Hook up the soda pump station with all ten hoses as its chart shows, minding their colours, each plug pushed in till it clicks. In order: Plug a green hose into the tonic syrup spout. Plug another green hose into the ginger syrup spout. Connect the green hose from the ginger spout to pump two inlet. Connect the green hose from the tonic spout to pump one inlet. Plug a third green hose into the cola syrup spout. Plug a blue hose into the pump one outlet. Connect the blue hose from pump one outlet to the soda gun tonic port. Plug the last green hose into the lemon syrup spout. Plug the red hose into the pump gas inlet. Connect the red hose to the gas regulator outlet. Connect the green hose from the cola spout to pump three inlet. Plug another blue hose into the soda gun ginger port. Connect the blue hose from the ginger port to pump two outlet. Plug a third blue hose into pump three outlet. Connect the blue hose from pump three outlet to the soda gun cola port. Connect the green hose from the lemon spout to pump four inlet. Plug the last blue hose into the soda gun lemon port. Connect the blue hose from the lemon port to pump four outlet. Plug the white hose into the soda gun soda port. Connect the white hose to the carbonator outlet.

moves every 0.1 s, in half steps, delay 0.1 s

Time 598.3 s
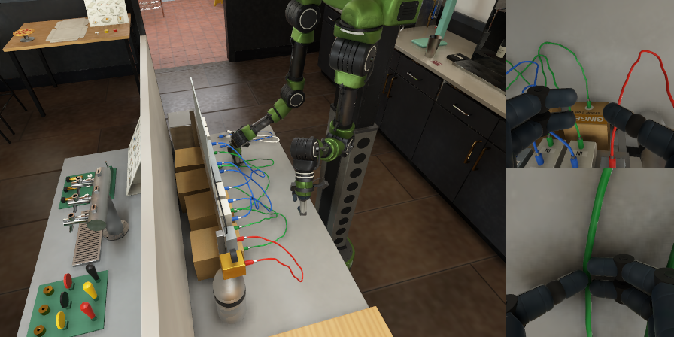C542 R472809606500600501547501412000t500490630i512506632m488506632e548703611 L538721444496598518505518402022t500520630i512481630m488481631e586703512

Rt500504498i500496497m500496497
Rt500508496i500495496m500494496
Rt500511495i500494495m500492495
Rt500510495
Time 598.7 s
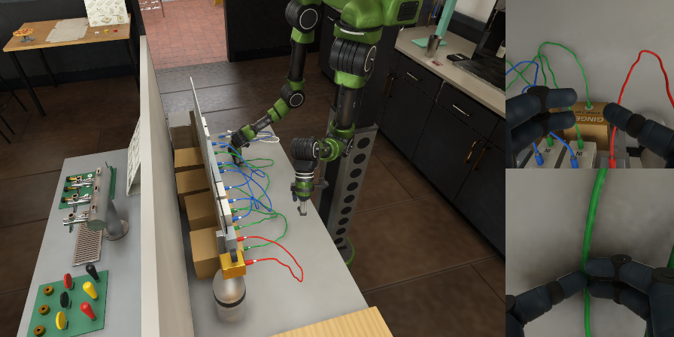C542 R472809606500600501547501412000t500490629i512505631m488504631e548703611 L538721444496598518505518402022t500520630i512481630m488481631e586703512

hold
hold
hold
R511498506
R523494513498502499500
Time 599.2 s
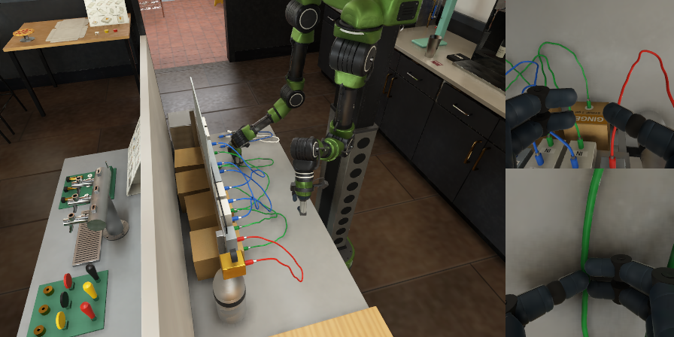C542 R472809606500600501547501412000t500490629i512505631m488504631e548703611 L538721444496598518505518402022t500520630i512481630m488481631e586703512

R539492525500506500500
R551494532499510502500
R562498538499512502500
R564500539500514500500
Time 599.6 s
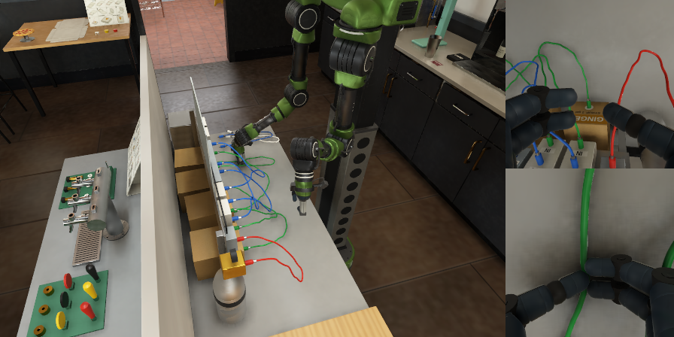C542 R479808610500600500543500410000t500491629i512505631m488504631e557703614 L538721444496598518505518402022t500520630i512481630m488481631e586703512

R562500540500514500500
R561500539500514500500
R564498539500512500500
R559498535500512500500
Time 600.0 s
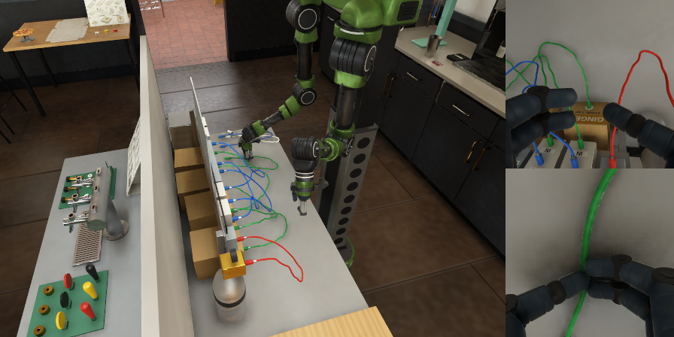C542 R490808617500600499535500407000t500491629i512505631m488504631e567702616 L538721444496598518505518402022t500520630i512481630m488481631e586703512

R542500525
R520500513
hold
hold
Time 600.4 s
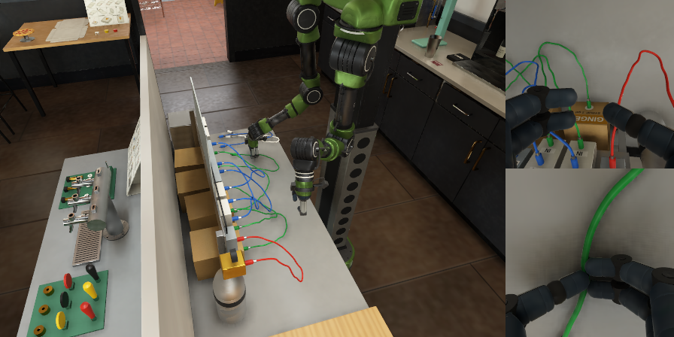C542 R497808622500600499531500405000t500491629i512505631m488504631e571702616 L538721444496598518505518402022t500520630i512481630m488481631e586703512

hold
hold
hold
hold
Rt500504497i500498497m500499497
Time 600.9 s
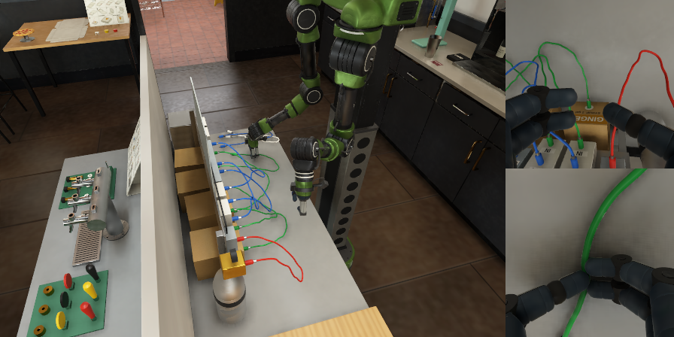C542 R496808622500600500531500405000t500491629i512505631m488504631e571702616 L538721444496598518505518402022t500520630i512481630m488481631e586703512

Rt500495500i500507499m500508499
Rt500490500i500513499m500514499
Rt500489501i500513500m500514500
Rm500509500
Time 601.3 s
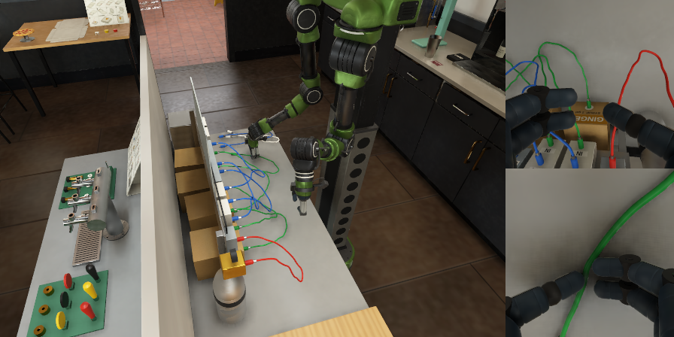C542 R496808622500600500531500405016t500483629i512515630m488516630e571702616 L538721444496598518505518402022t500520630i512481630m488481631e586703512

hold
Rt500499500m500501500
R502496501
R502482501
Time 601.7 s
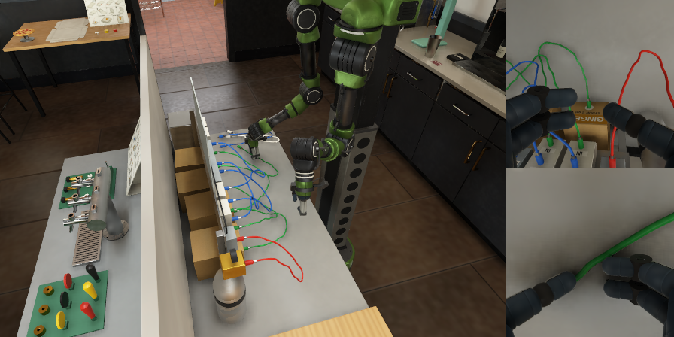C542 R496808622500600500531500405023t500479630i512519631m488519630e571702616 L538721444496598518505518402022t500520630i512481630m488481631e586703512

R502464501
R502452501i500499500
R503450500
R503466500
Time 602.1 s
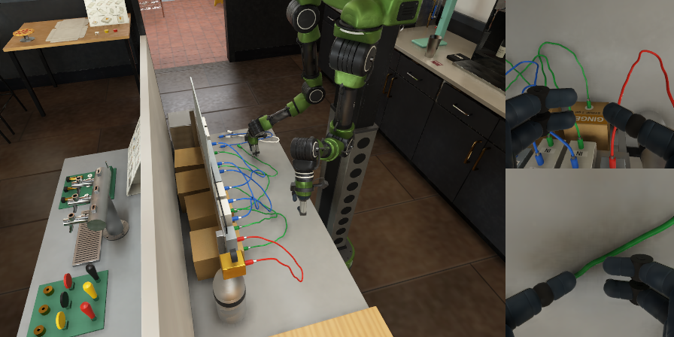C542 R496801622500600500531500405023t500479630i512519631m488519630e576701616 L538721444496598518505518402022t500520630i512481630m488481631e586703512

hold
R502496501
hold
hold
R490500513502518501500
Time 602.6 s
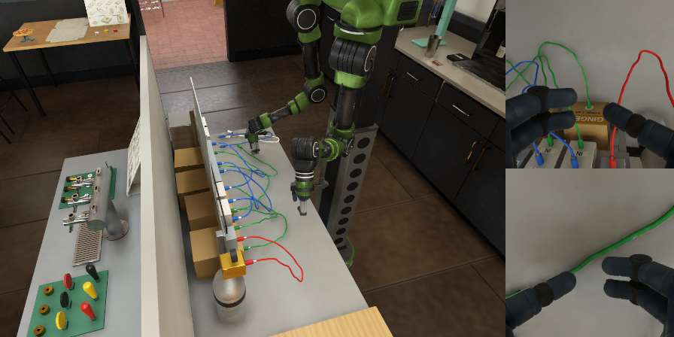C542 R497799622500600500532500405023t500479630i512519631m488519630e577700617 L538721444496598518505518402022t500520630i512481630m488481631e586703512

R479500524500538503500
R466500537499554504500
R463500542500562507500
R460500545501566506500
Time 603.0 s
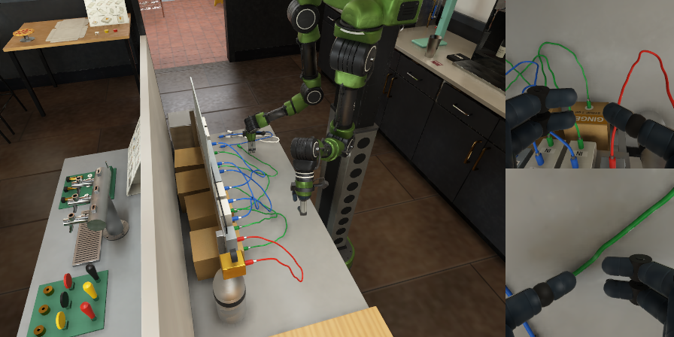C542 R491799627497600500503500400023t500479630i512519631m488519630e570702614 L538721444496598518505518402022t500520630i512481630m488481631e586703512

R460498545502568507500
R457498545502568507500
R460498545504568505500
R460498545504568505500
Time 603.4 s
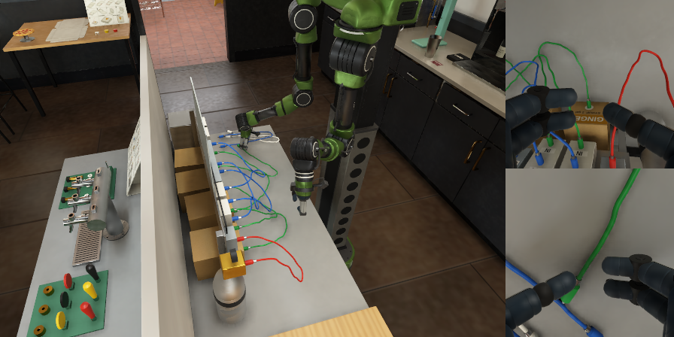C542 R484799635493600503462500408023t500479630i512519631m488519630e557703613 L538721444496598518505518402022t500520630i512481630m488481631e586703512

R461498544504566505500
R464500540503560502500
R472500534503550502500
R483500522502530501500
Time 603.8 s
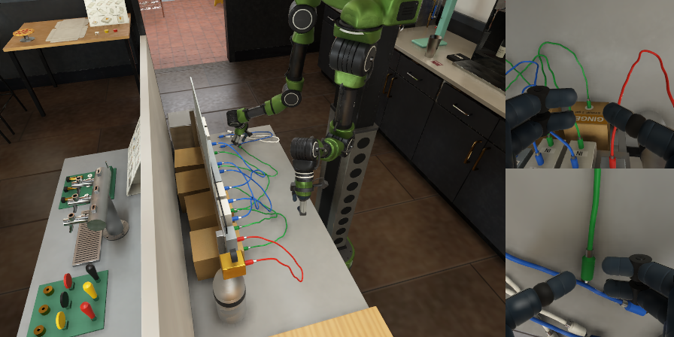C542 R477799642493599507430500429023t500479630i512519631m488519630e544703614 L538721444496598518505518402022t500520630i512481630m488481631e586703512

R494500511502514501500
hold
hold
R501498498
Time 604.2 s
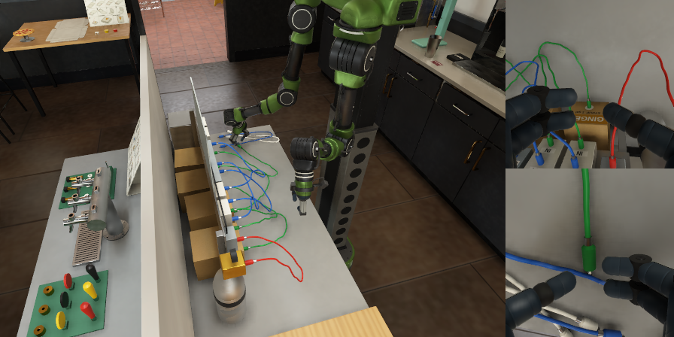C542 R476799644493599509426500433023t500479630i512519631m488519630e542703615 L538721444496598518505518402022t500520630i512481630m488481631e586703512

hold
hold
hold
R498500499
hold
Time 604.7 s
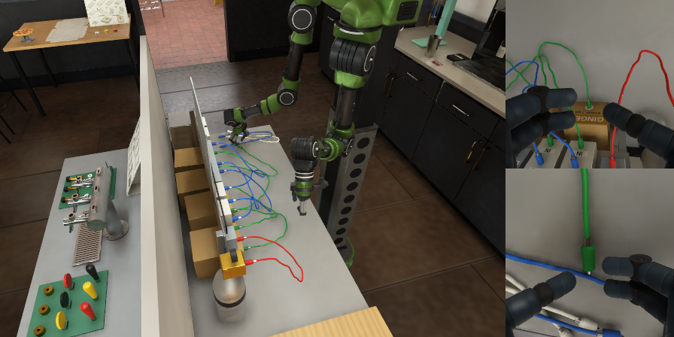C542 R476799643493599509426500433023t500479630i512519631m488519630e542703615 L538721444496598518505518402022t500520630i512481630m488481631e586703512

hold
hold
R507516498500504500500
R510534497500506500500
R511542496500508500500
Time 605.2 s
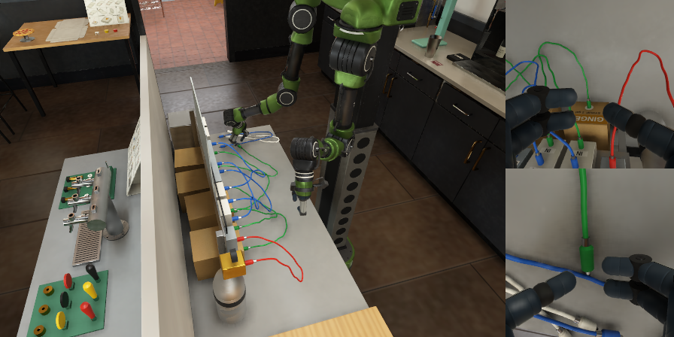C542 R476801643493599509425500434023t500479630i512519631m488519630e540703615 L538721444496598518505518402022t500520630i512481630m488481631e586703512

R507540498
R504532498
R503526500
R503516500
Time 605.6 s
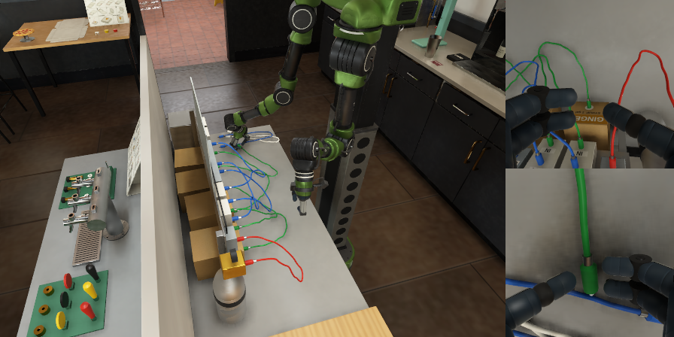C542 R477808643493599509423500436023t500479630i512519631m488519630e536702616 L538721444496598518505518402022t500520630i512481630m488481631e586703512

hold
hold
Rt500503500i500496500m500496500
Rt500504500i500495500m500495500
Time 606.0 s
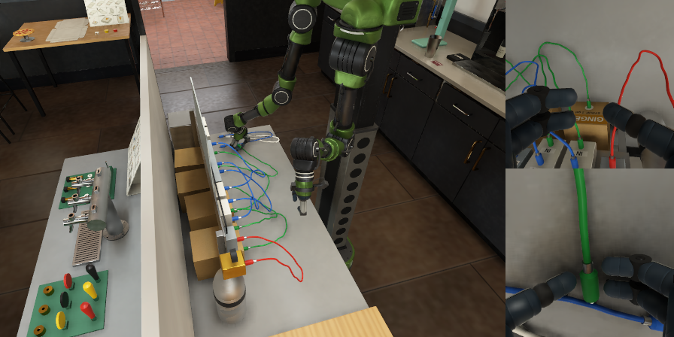C542 R477809643493599509423500436022t500480629i512519630m488519630e535702616 L538721444496598518505518402022t500520630i512481630m488481631e586703512

Rm500495500
Rt500504501i500496501m500495500
Rt500504501i500496501m500495500
Rt500499501i500496501m500499500
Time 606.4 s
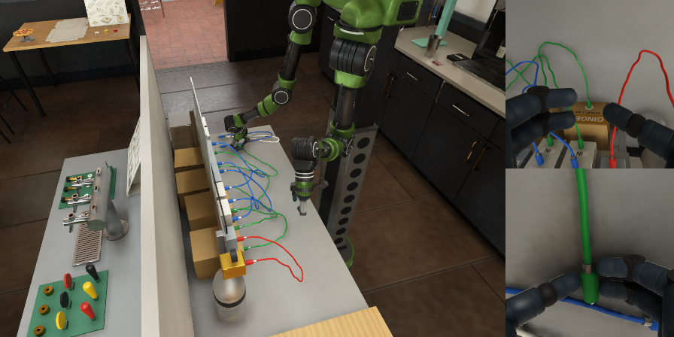C542 R477809643493599509423500436013t500484628i512514630m488514631e535702616 L538721444496598518505518402022t500520630i512481630m488481631e586703512

Rt500499500i500499500m500499499
Rt500507496i500495497m500494496
Rt500515491i500491494m500488493
Rt500519487i500487492m500485491
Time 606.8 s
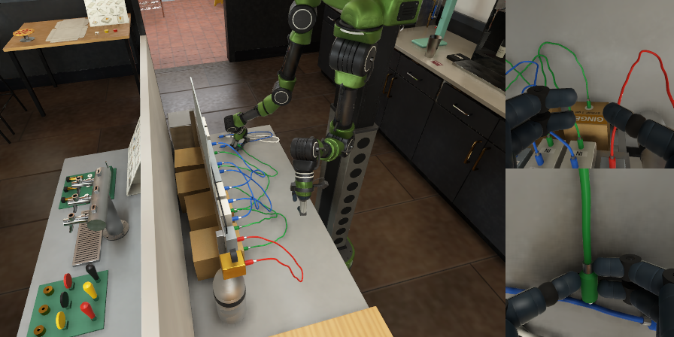C542 R477809642493599509423500436010t500485628i512511630m488513630e535702616 L538721444496598518505518402022t500520630i512481630m488481631e586703512

hold
Rt500516489
hold
hold
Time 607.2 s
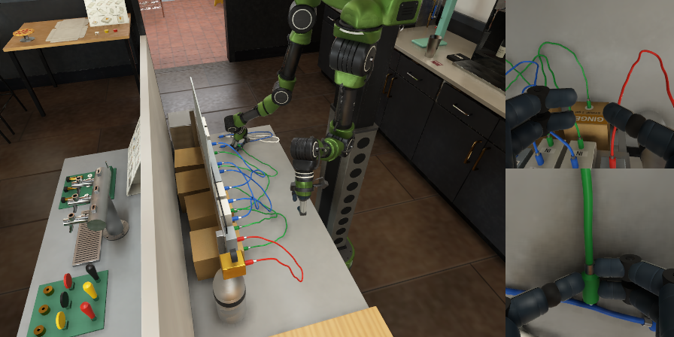C542 R477809643493599509423500436008t500487627i512511629m488513630e535702616 L538721444496598518505518402022t500520630i512481630m488481631e586703512

R503490500
R503480500
R500466500
R500454500499496502500
R500426497500486500500
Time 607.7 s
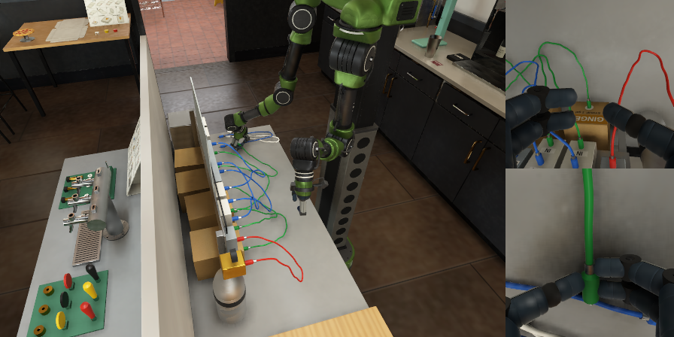C542 R477805642493599509423500436008t500487627i512511629m488513630e540702615 L538721444496598518505518402022t500520630i512481630m488481631e586703512

R501398496500476500500
R499378494500468500500
R500370493498466499500
R499370494498466499500
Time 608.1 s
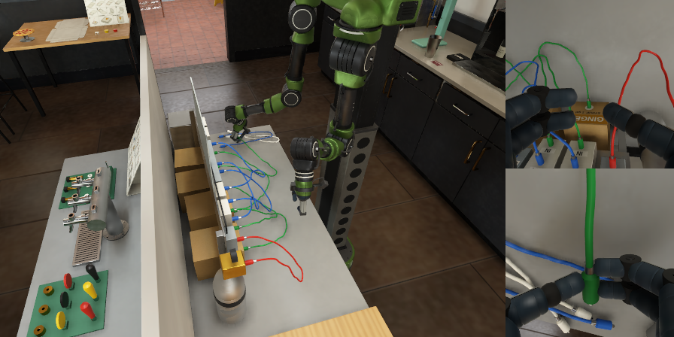C542 R477787642492599507434500425008t500487627i512511629m488513630e552703613 L538721444496598518505518402022t500520630i512481630m488481631e586703512

R499370494498466499500
R499370494500464500500
R499370492501464498500
R497372485501462498500
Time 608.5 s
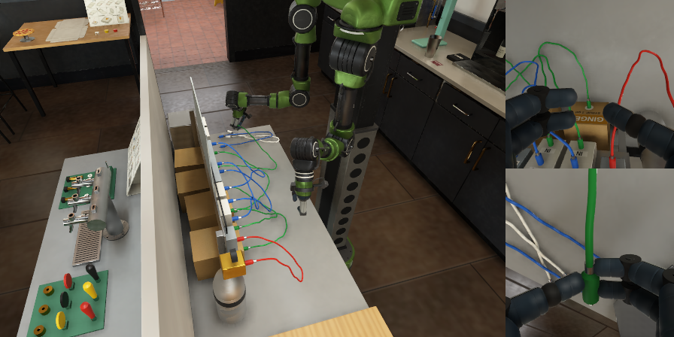C542 R476764640491599505451499413008t500487627i512511629m488513630e559703612 L538721444496598518505518402022t500520630i512481630m488481631e586703512

R492378471500462497500
R483396447498458499500
R473418421498456499500
R467448399498458499500
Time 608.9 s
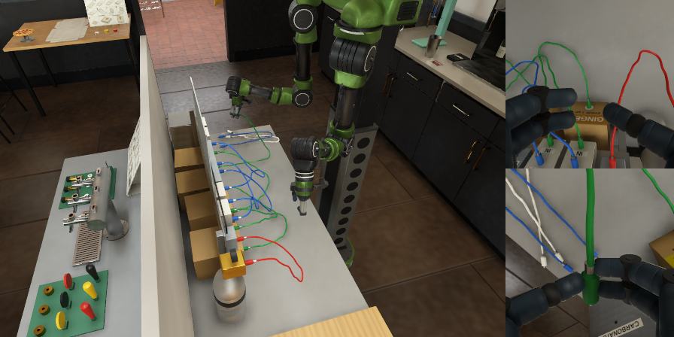C542 R474743633491600502474500403008t500487627i512511629m488513630e559703613 L538721444496598518505518402022t500520630i512481630m488481631e586703512

R462472385500460497500
R462492380500464497500
R460504381498464499500
R461530394498462499500
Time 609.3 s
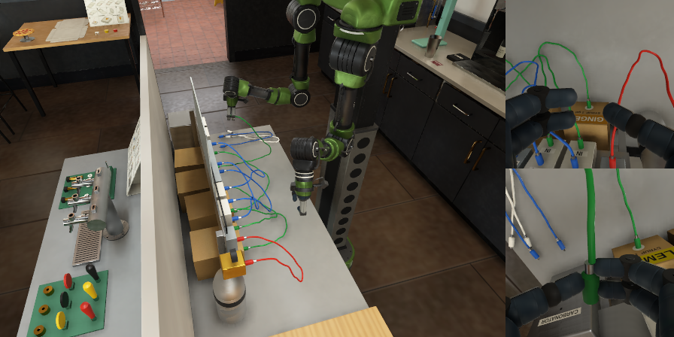C542 R468738613492600501498501400008t500487627i512511629m488513630e553703613 L538721444496598518505518402022t500520630i512481630m488481631e586703512

R461558410498460499500
R466590439497460500500
R470606464497464500500
R465592480497474500500
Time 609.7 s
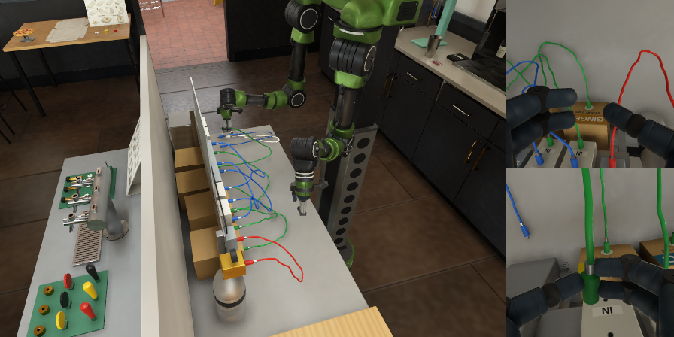C542 R461750598493600499522501403008t500487627i512511629m488513630e549703611 L538721444496598518505518402022t500520630i512481630m488481631e586703512

R458564485497486500500
R456534489499494502500
R463518492
R476508495
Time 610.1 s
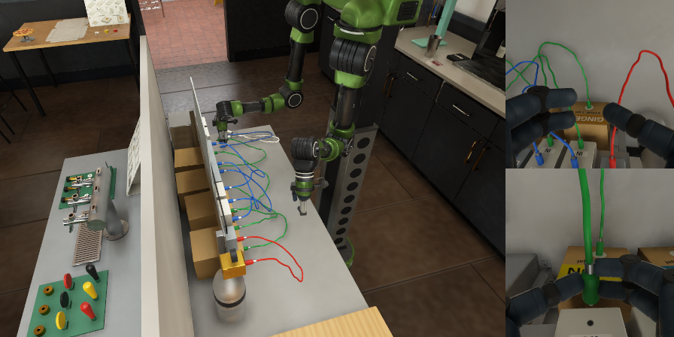C542 R454761595493600498531500405008t500487627i512511629m488513630e543703609 L538721444496598518505518402022t500520630i512481630m488481631e586703512

hold
hold
R503498502
hold
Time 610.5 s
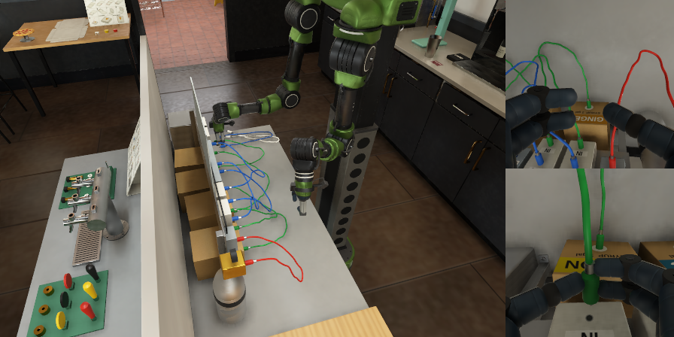C542 R451761594493600498531500405008t500487627i512511629m488513630e542703609 L538721444496598518505518402022t500520630i512481630m488481631e586703512

hold
hold
R502500501
hold
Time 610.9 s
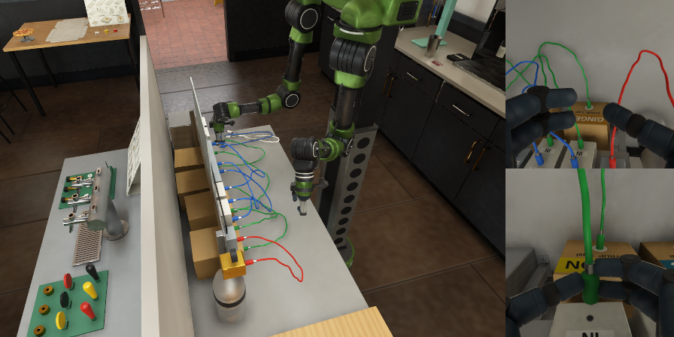C542 R451761594493600498531500405008t500487627i512511629m488513630e542703609 L538721444496598518505518402022t500520630i512481630m488481631e586703512

hold
R503498502
hold
hold
R490498500501500498500
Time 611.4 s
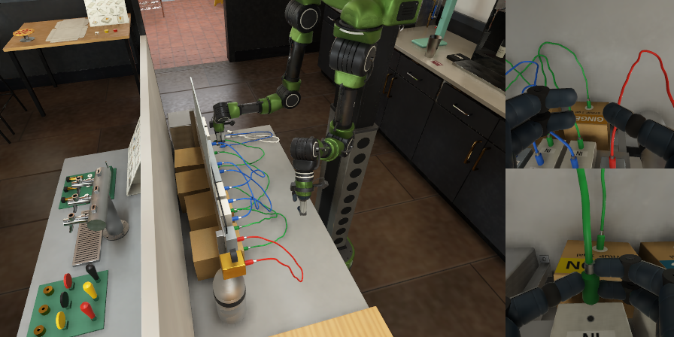C542 R451761595493600498531500405008t500487627i512511629m488513630e542703609 L538721444496598518505518402022t500520630i512481630m488481631e586703512

R480498497500500497500
R475498496500500497500
R480498497
R482498497
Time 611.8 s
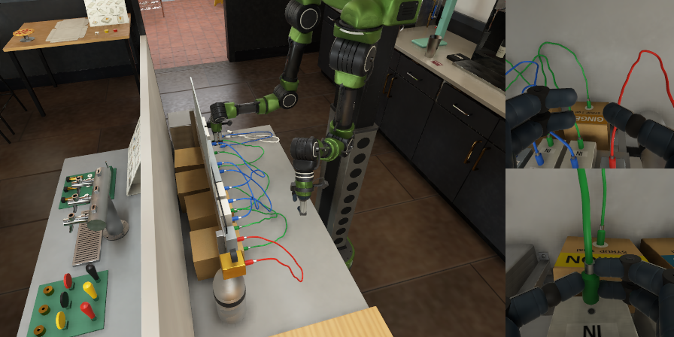C542 R448761594494600498531500405008t500487627i512511629m488513630e538702607 L538721444496598518505518402022t500520630i512481630m488481631e586703512

R482498497
R481498495
R478498496
R474496495
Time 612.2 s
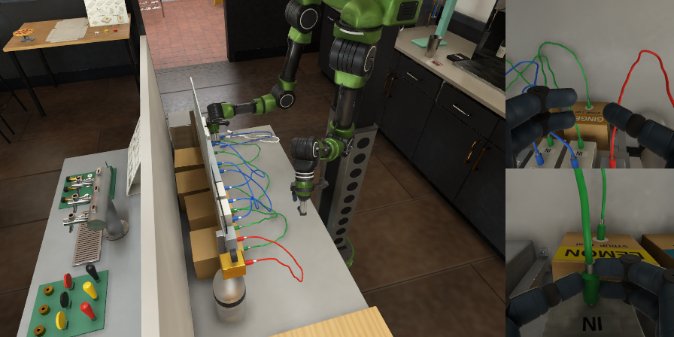C542 R445761593495600498531500405008t500488626i512511629m488513630e535701606 L538721444496598518505518402022t500520630i512481630m488481631e586703512

R469496494
R472496494
hold
hold
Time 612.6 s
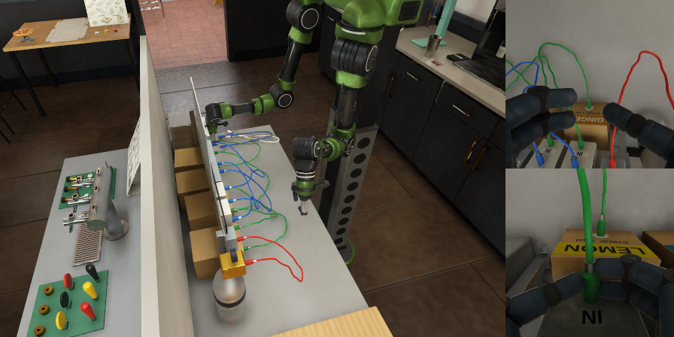C542 R443761593495600498531500405008t500488626i512511630m488513630e532701606 L538721444496598518505518402022t500520630i512481630m488481631e586703512

hold
R482496497500500500500
hold
hold
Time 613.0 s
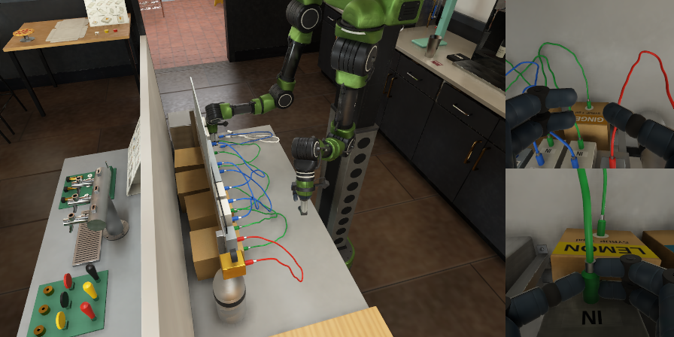C542 R443762593495600498531500405008t500488626i512511630m488513630e532701606 L538721444496598518505518402022t500520630i512481630m488481631e586703512

hold
hold
hold
hold
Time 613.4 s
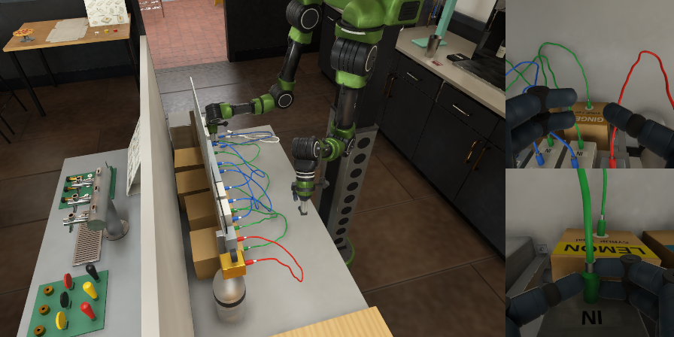C542 R443762593495600498531500405008t500488626i512511630m488513630e532701606 L538721444496598518505518402022t500520630i512481630m488481631e586703512

hold
hold
R490496500
R497498500t500515490m500485492
R499498502t500510494i500491495m500490494
